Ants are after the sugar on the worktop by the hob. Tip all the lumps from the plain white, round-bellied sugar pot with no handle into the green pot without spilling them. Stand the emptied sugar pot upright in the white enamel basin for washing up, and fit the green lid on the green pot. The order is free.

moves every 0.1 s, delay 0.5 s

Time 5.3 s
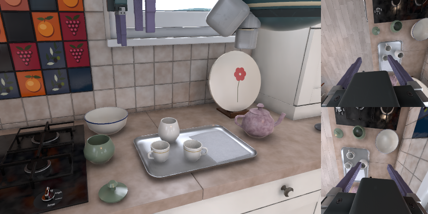C521 R463521462500600500467500595080e509468492 L489506381500600500467500595080e525468345

hold
R501503498500500501500
R502509496499501503500
R505519493499501506500
R507528489498502509500
R510538484497502513500
R513547480496503516500
R515552477496503518500
R517554476495503519500
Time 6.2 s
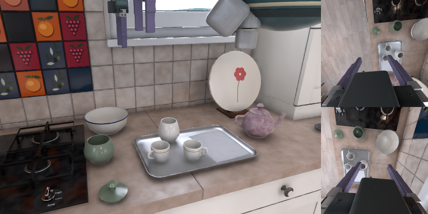C521 R463523461497600500468500595080e510469493 L489506381500600500467500595080e525468345

R519550479495503520500
R522543484495503520500
R524535489495503519500
R528529495495503520500
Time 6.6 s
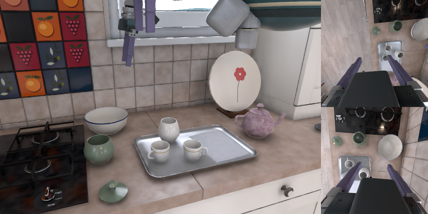C521 R468539455479598497472497596080e515472498 L489506381500600500467500595080e525468345

R531524499495503521500
R535519504494504522500e508532493
R540516507494504524500e511539489
R542513509494504524500e516545485
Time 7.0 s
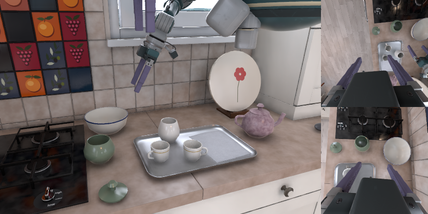C521 R475558447454588493477495597080e518479499 L489506381500600500467500595080e525468345

R541510508494504522500e520545483
R533507507495503518500e522538484
R524505504496502514500e522526489
R514503503498501509500e518516494
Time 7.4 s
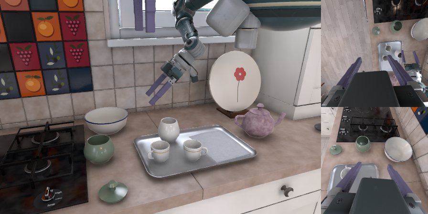C521 R489568448431571491483496598080e520490497 L489506381500600500468500595080e525468345

R506501502
hold
hold
hold
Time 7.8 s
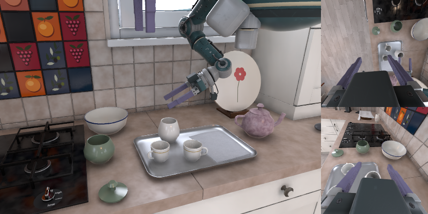C521 R504572451413549490488500599080e527507491 L489506381500600500467500595080e525468345

hold
R500501500
R500505500e500505500 L500505500e500505500
R500513500e500513500 L500513500e500513500
R500521500e500521500 L500521500e500521500
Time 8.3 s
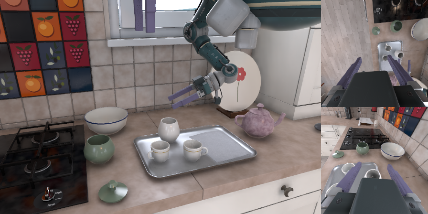C521 R506572451411544490489500599080e532511490 L489506381500600500468500595080e525468345

R500525500e501524499 L500525500e500524500
R500524500e501523499 L500524500e500524499
R500520500e500521501 L500520500e500520500
R500511500e499513501 L500511500e500512500
hold
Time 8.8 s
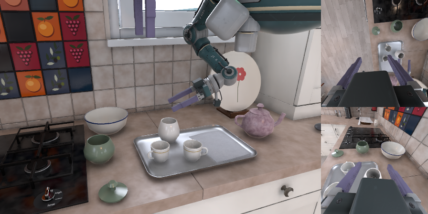C521 R506576451411544490489500599080e532513490 L489510381500600500468500595080e525470345

hold
hold
hold
R498504499
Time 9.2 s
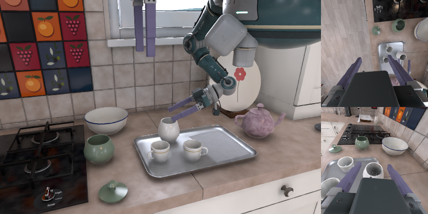C521 R506585451411544490489500599080e532522490 L489518381500600500467500595080e525479345

R496508499
R493514499
R491517499500501500500
R491518499
R493516499
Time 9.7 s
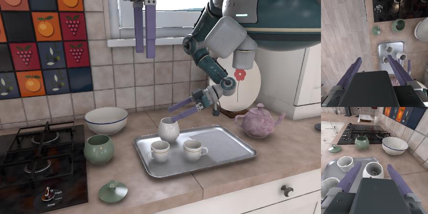C521 R506585451411544490489500599080e532523490 L489519381500600500468500595080e525480345

R495511500
R497506500
hold
R500501500
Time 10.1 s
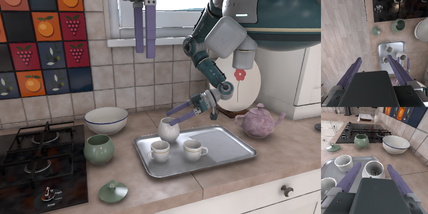C521 R504589451411544490489500599080e532525488 L489519381500600500467500595080e525480345

hold
hold
R500500500500500500460
R500500500500500500460
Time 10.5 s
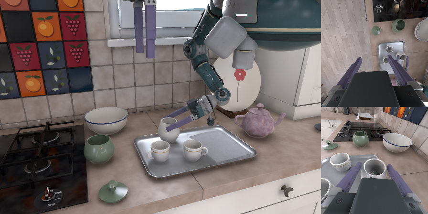C521 R501594451410544491490500599080e532527486 L489519381500600500467500595080e525480345

R500500500500500500460
R500500500500500500460
R500500500500500500490
R500500500500500500490
R500499500500500500490
R500497500
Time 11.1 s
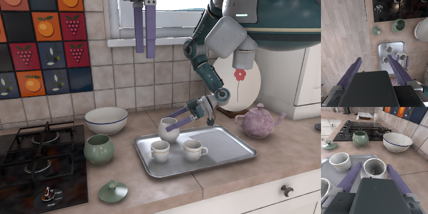C521 R501594451411544491490500599074e532527486 L489519381500600500467500595080e525480345

R498492500
R496487500502499500500
R490482498505498501500
R482479497509497502500
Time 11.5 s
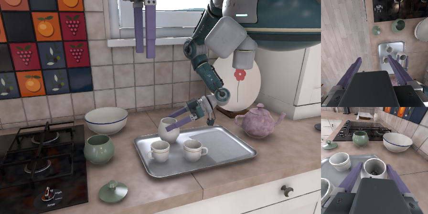C521 R501594451411544491490500599073e532527486 L489519381500600500467500595080e525480345

R471478494514495503500
R463480493519494503500e480488500
R456481491522493504500
R453482491524492504500
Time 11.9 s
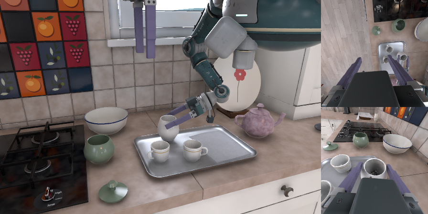C521 R501591451411545491489498599073e531525487 L489519381500600500467500595080e525480345

R452484490524492504500
R452487488524492504500
R451490486524492504500e479495484
R451492484525492504500e478497479
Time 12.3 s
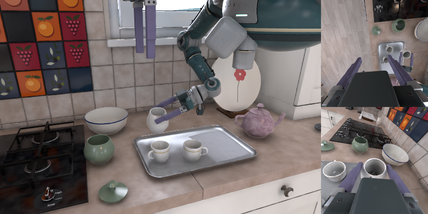C521 R489583448410544494483477596073e526520489 L489519381500600500467500595080e525480345

R451495482525492504500e479499475
R451498480525492504500
R454499480523493503500
R460499482520494503500
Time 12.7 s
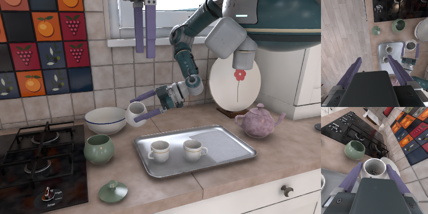C521 R470578444408540498475447581073e518517487 L489519381500600500467500595080e525480345

R469500486516495502500
R478500490511496502500
R488500494507498501500
hold
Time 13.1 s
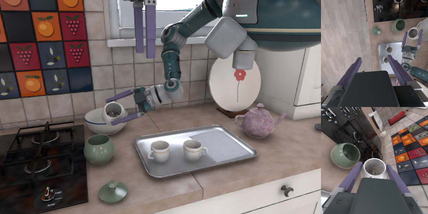C521 R450576437406535501471422555073e510516477 L489519381500600500467500595080e525480345

hold
hold
hold
hold
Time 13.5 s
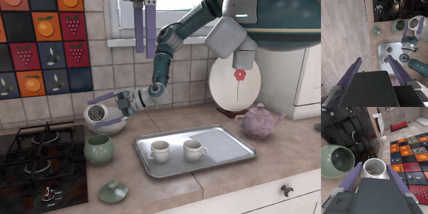C521 R438576432405532502471412537073e506517468 L489519381500600500468500595080e525480345

hold
hold
hold
R499500499503499500500
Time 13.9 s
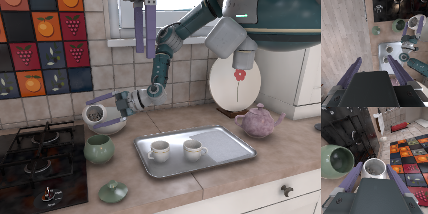C521 R438576431405532502471411535073e506517467 L489519381500600500468500595080e525480345

R500501498506499501500
R500503497510498501500
R501505496513497501500
R501505495516495501500e498502487
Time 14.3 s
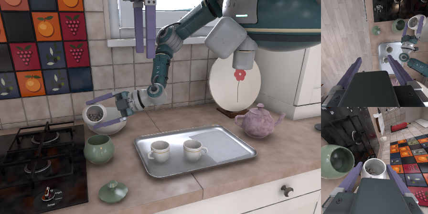C521 R438576431405532502471411535073e506517467 L489519381500600500467500595080e525480345

R502505494518495502500e498502486
R501504493519495502500
R502504493519496501500
R501502493519496501500
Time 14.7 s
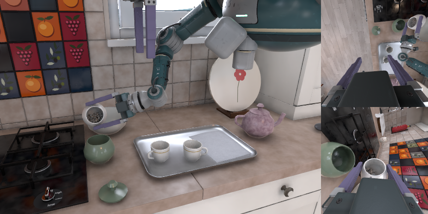C521 R438577431405531503471408526073e506518466 L489519381500600500467500595080e525480345

R502502493519496501500
R502502494519496501500
R502502494518496501500
R501502495517496501500
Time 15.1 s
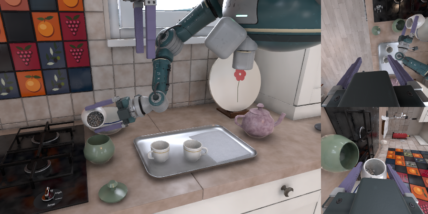C521 R438579428404528504472404501073e505519460 L489519381500600500467500595080e525480345

R501501496515497501500
R501501497513498501500
R501501497511498501500
R501501497511498501500
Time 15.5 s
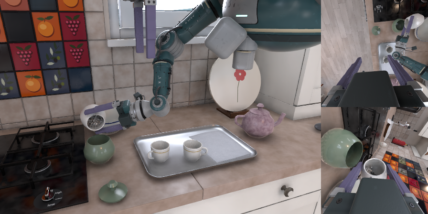C521 R439580426404526506473407475073e506520456 L489519381500600500467500595080e525480345

R501501498511498501500
R501501498510498501500
R501501498510498500500
R501501498511499500500
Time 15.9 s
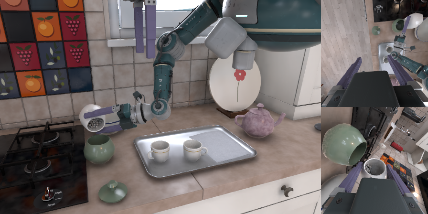C521 R439581424403524507476413456073e506522452 L489519381500600500468500595080e525480345

R501501498511499501500
R501501497510498501500
R501501498510498501500
R501502498511498500500
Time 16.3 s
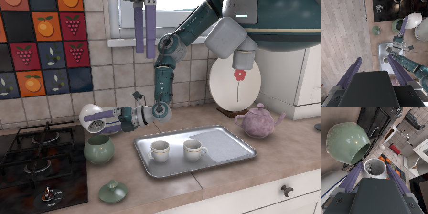C521 R440582423403522507478420444073e507523450 L489519381500600500468500595080e525480345

R502503498511499500500
R501502499511499500500
R501502498510499501500
R501502499511498501500
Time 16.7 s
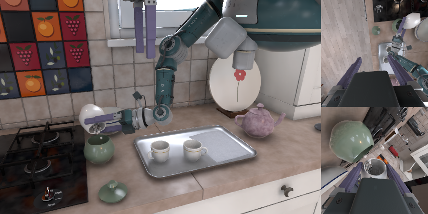C521 R440582422402521508480429432073e508524447 L489519381500600500467500595080e525480345

R501503498511498500500
R501503499512499500500
R502503499513499500500
R503504499515498500500
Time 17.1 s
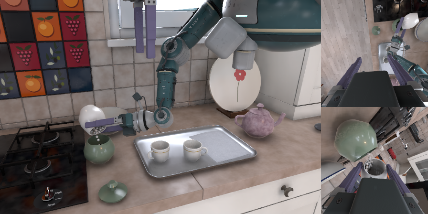C521 R441583421402519509481440422073e510525445 L489519381500600500467500595080e525480345

R502503499515498500500e510507495
R502503499514499500500
R501501500513499500500
R501500500510499499500
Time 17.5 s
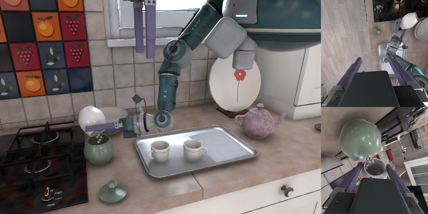C521 R441585421402518510483453413073e512527442 L489519381500600500467500595080e525480345

R500500501507499499500
hold
hold
hold
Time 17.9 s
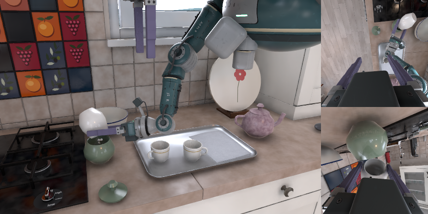C521 R442586421402516511484471405073e515529439 L489519381500600500468500595080e525480345

hold
R499497500496501501500
R499495500491501501500
R498492501483502501500
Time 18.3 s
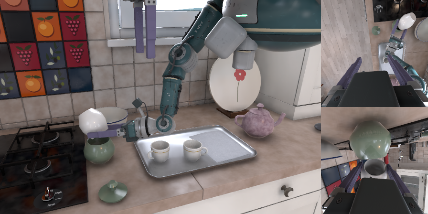C521 R442586421402516511485480403073e516529439 L489519381500600500468500595080e525480345

R497490502476503501500
R496488503471504501500
R495487504468504501500
R495486506467505502500
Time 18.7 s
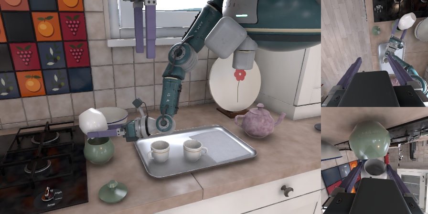C521 R442586421402516512485476404073e516529439 L489519381500600500467500595080e525480345

R495486508467506502500
R496487511467508502500
R495487515468509502500
R495488518468511503500e497494517
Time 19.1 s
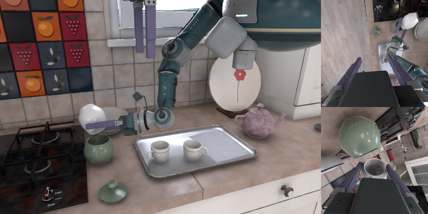C521 R441582421402519510481446418073e511526445 L489519381500600500467500595080e525480345

R495488520468512504500e498494516
R495488520469513504500
R496489520469513503500
R496489520469513503500
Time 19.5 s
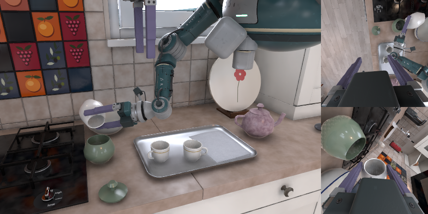C521 R440577425403522510476415453073e507523454 L489519381500600500467500595080e525480345

R496489520469513504500
R495489520469513504500
R495490521468513504500
R497493525469512504500
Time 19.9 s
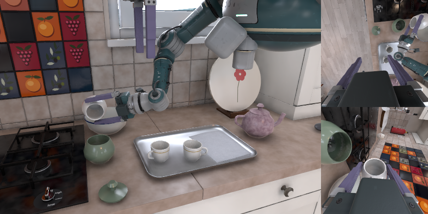C521 R438572433404523516476403498073e507520461 L489519381500600500467500595080e525480345

R498496529469513504500e505492522
R500500534469513503500e506491524
R500504539469513503500e509491526
R502508543469513504500e513491527
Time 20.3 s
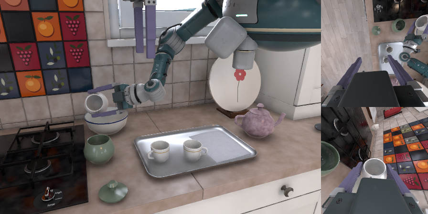C521 R436568441406527522484411544073e508519468 L489519381500600500467500595080e525480345

R502510543469513504500
R503511543470513503500
R503513541471512503500
R502518534476510503500
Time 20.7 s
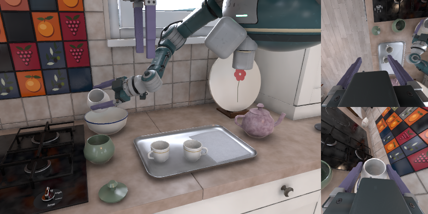C521 R436567453409534525499439579073e510516477 L489519381500600500467500595080e525480345

R501526525482508502500
R501534515490505501500
R502538507495502500500
R501536501
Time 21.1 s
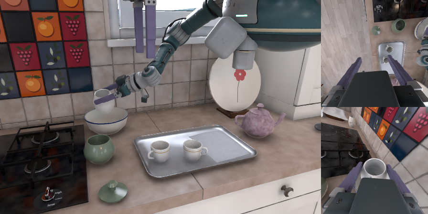C521 R436572470412540525516477596073e515512487 L489519381500600500467500595080e525480345

R501529499
R500519499
R500512500
R500506500
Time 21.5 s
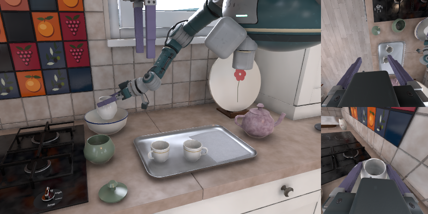C521 R437583479413543524526499597073e518515489 L489519381500600500467500595080e525480345

R500504500
hold
hold
hold
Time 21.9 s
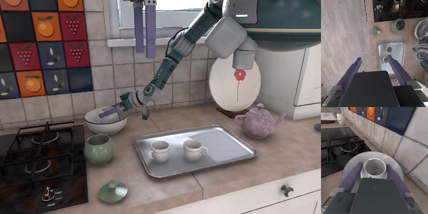C521 R437593479413543523526500597073e519522481 L489519381500600500467500595080e525480345

R500500500
hold
hold
hold
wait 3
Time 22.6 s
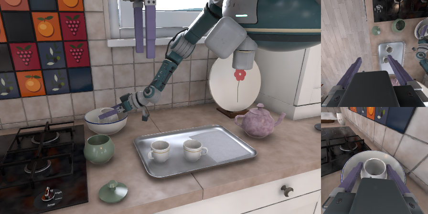C521 R437594479413543523526500597073e519524479 L489519381500600500467500595080e525480345

hold
R500500500500500500510
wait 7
R501498500
R503494499
R507486499
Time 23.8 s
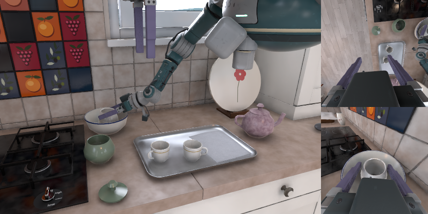C521 R437594479413544523526500597080e519524479 L489519381500600500468500595080e525480345

R510479497499500499500
R515472493
R518469486500498499500
R519471474501495498500
R517477463501492496500
R514487449501488494500
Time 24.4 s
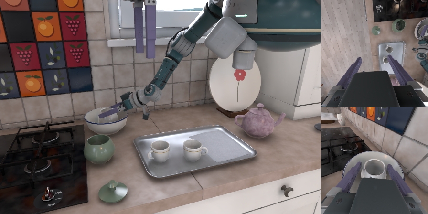C521 R438592478413543523526500597080e519522482 L489519381500600500468500595080e525480345

R511496440501485494500e491502492
R509501434501484493500
R509503432502483492500
R509505433502483492500
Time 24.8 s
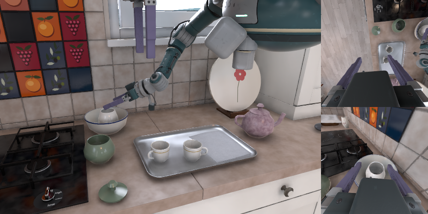C521 R445580473413546521523499597080e521514491 L489519381500600500467500595080e525480345

R510507434502483492500
R512511435501484491500e486510471
R514515435501484489500e485509467
R515519437502485488500e486508463
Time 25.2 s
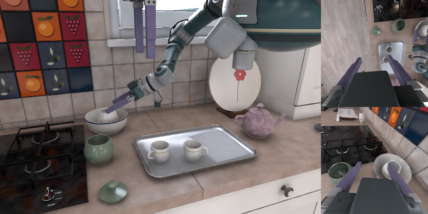C521 R450577451415553506505497600080e519514489 L489519381500600500467500595080e525480345

R516522439503485488500e488509460
R517523439502486488500e490507457
R518523442502486488500
R516520447502487489500
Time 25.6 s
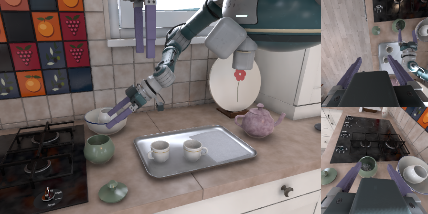C521 R454580425422562489482494598080e514519479 L489519381500600500467500595080e525480345

R513516456502489491500
R510512468501492493500
R507508479500495495500
R504504490
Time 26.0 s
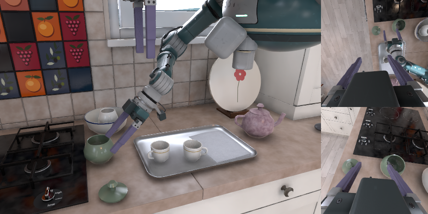C521 R460589400437574477462496592080e509522464 L489519381500600500467500595080e525480345

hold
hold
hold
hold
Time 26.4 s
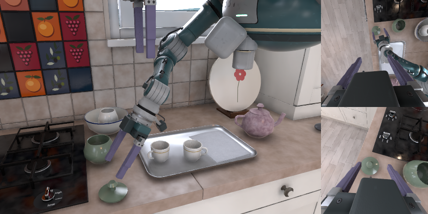C521 R465595382451582471448499586080e508523448 L489519381500600500467500595080e525480345

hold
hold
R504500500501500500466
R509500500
